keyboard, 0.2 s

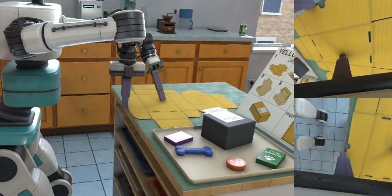R -61 421 1161, -2 100 -1, 97 2 25, 0. L 89 415 1253, 35 86 -37, -10 42 90, 0. Base. Camera 433, 2 32 95, 100 -6 0

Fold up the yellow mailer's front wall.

R> r5 l1
